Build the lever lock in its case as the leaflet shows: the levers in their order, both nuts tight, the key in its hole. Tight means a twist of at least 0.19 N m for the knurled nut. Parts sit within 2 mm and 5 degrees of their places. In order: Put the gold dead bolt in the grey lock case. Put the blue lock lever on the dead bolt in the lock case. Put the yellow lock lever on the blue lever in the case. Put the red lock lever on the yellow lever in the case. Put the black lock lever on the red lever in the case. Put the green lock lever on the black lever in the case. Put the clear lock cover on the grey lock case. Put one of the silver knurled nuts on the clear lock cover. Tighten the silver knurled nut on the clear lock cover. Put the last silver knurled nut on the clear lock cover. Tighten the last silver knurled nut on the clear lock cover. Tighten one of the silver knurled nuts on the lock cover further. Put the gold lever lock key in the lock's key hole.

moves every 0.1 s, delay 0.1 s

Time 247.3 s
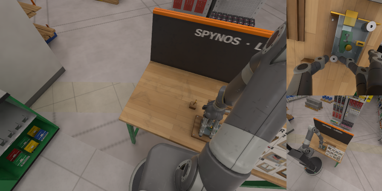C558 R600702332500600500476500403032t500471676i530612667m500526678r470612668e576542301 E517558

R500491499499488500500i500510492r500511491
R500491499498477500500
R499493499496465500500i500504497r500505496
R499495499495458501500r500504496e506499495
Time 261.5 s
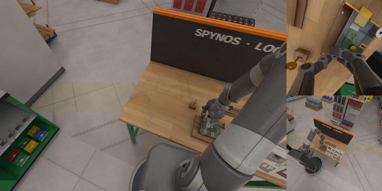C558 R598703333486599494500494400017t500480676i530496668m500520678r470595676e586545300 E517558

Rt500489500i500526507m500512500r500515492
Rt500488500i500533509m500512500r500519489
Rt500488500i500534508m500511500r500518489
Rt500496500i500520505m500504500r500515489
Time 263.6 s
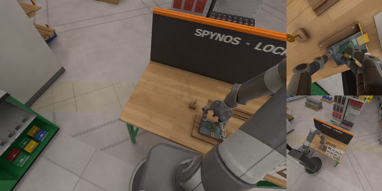C558 R603696326490600498571505430037t500469675i530536679m500529678r470625657e591539285 E517558

R510500488507449498500i500495499e514499478
R510500487507449497500e513499478
R511500487506450496500e512499478
R510500487505450496500
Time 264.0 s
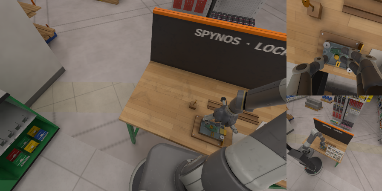C558 R608695321494600502600506501037t500469675i530529678m500529678r470625657e597539275 E517558

R510500487505449496500
R510500487504449495500
R510500487504450494500
R510500487503450494500
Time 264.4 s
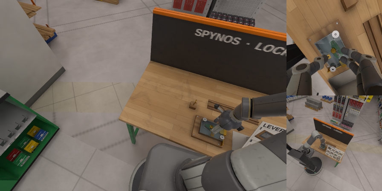C558 R612695315498600507570496572037t500469675i530529678m500529678r470625657e601539266 E517558

R510500487502450493500
R510500487502450493500e508502478
R510500487502450492500e508502476
R510501488501453492500
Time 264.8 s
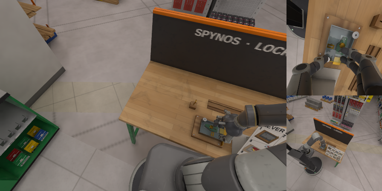C558 R617695309502599511498489599037t500469675i530529678m500529678r470625657e604539256 E517558

R508503489500458493500
R506504492500467494500
R505504494500476495500
R503503496500486497500
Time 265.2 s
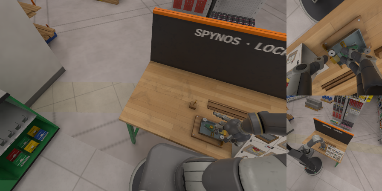C558 R620697305505599514443491581037t500469675i530529678m500529678r470625657e606540252 E517558

R501503499500495499500
R501502500
hold
hold
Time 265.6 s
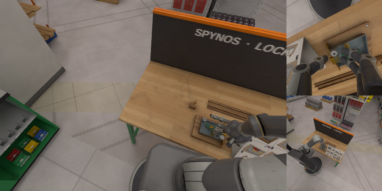C558 R621698305505599514436493576037t500469675i530529678m500529678r470625657e606541252 E517558

hold
hold
R500503500500499499500
R500506501
R500508502
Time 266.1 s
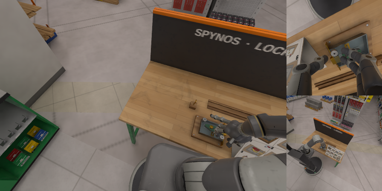C558 R621699305506599514435493576037t500469675i530529678m500529678r470625657e606541255 E517558

R500510502
R500508501
R500504500t500503500i500496500m500496500
R501502499t500511500i500489500m500488500
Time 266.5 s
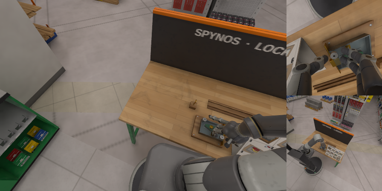C558 R621702305506599514435493576036t500469675i530528677m500529678r470625657e608543259 E517558

Ri500489501m500488500
Rt500511501i500489501m500488500
Rt500498500i500488500m500495500
Rt500503499i500496499m500499499
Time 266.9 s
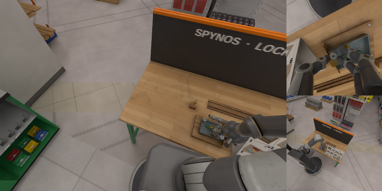C558 R620702306505599515435492576017t500476677i530525679m500516678r470625657e609543257 E517558

Rt500515493i500488495m500491495r500497502
Rt500528488i500480492m500482492r500494505
Rt500532484i500476491m500477489r500493506
Rt500527487i500485494m500474488r500492506
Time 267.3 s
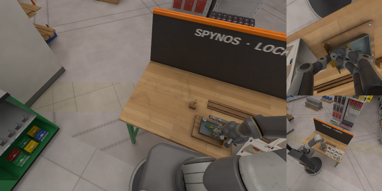C558 R621703305505599515435492576012t500482674i530510673m500517677r470620661e608543258 E517558

Rt500525488i500491497m500471487r500492506
Rr500492506
R498499499500501500500i500490496r500492505
R498500499500511500500r500492505e495497508
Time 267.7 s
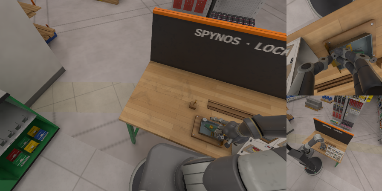C558 R621703305506599515435493576009t500484673i530508673m500516677r470611668e608543259 E517558

R498500498500522500500
R498500498500529500500r500493504e498499505
R498500498500533500500
R498499498500535500500
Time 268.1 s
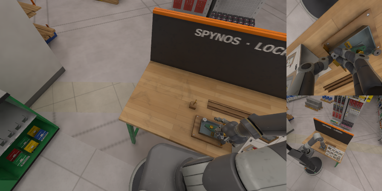C558 R622703304511599512464493593009t500484674i530507673m500516677r470602673e607542262 E517558

R498499499500537500500m500471486r500497501
R498499499500537500500
R498499499501537501500i500494496m500470485r500497501
R499500500501537501500t500523489i500496497m500469485r500496501
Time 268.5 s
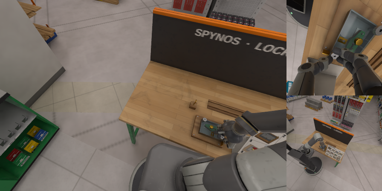C558 R621703303515599504517493598010t500484674i530503672m500517678r470598675e607543264 E517558

R498500500500537500500
R499499501500530500500
R500499501500516500500i500499499m500468484
R500499502501506500500
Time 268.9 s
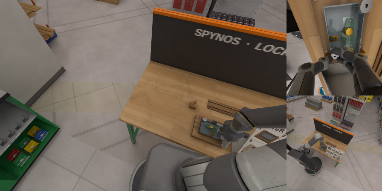C558 R621703302515599497558493581010t500484674i530502671m500517678r470594676e608544265 E517558

hold
hold
Rt500518493m500474488
Rt500507498i500500499m500490497
Rt500499500i500501500m500501500
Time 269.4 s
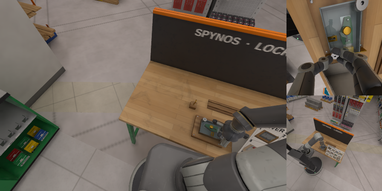C558 R621703302515599497559493580011t500484674i530502671m500518678r470594676e608544265 E517558

Rt500499500i500503501m500502500
Rt500498499i500504501m500502499
Rt500497499i500506501m500503499
Rt500489500i500522505m500510499r500513494
